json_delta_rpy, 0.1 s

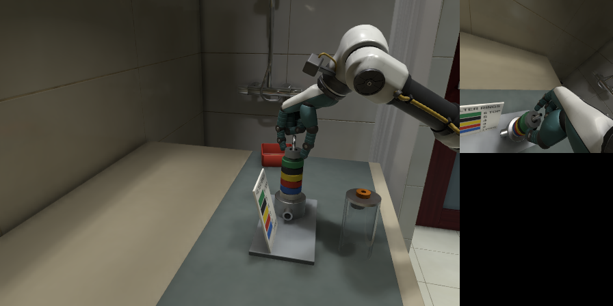R 577 -293 168, 9 7 -99, 59 -80 -1, 25, tips 15 19 124, 15 74 126, 7 45 63, -10 43 56, -22 41 51. Base. Camera 718 346 410, -2 -93 -37, -100 2 -1

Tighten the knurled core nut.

{"arm": {"position": {"x": 0.8, "y": -0.7, "z": 0.1}, "rotation": {"roll": 0.0, "pitch": 0.0, "yaw": 11.4}, "ring": {"ring_x": 0.0, "ring_y": -1.2, "ring_z": 0.3}}}
